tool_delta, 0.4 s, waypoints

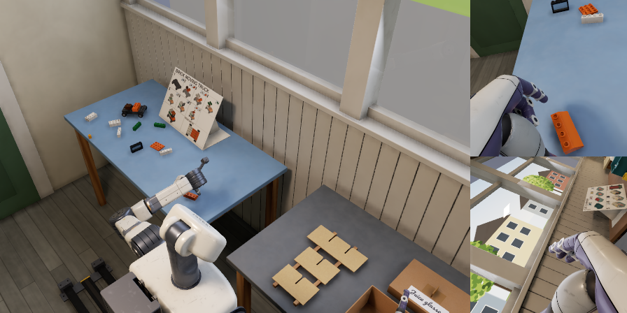R 488 1043 599, 70 -36 61, 65 -1 -76, 96, tips 15 -12 123, 21 106 124, 4 106 125, -13 107 122, -28 104 102. L -228 1346 1363, 17 94 31, 88 0 -47, 59, tips 15 3 124, 16 -97 126, 7 -43 74, -10 -41 66, -22 -39 60. Base. Camera 1410, -1 65 76, 100 2 0

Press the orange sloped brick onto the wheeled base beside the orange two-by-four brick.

R500500500500500500500 L493493502500499500499m500500500l500500500 B500500500
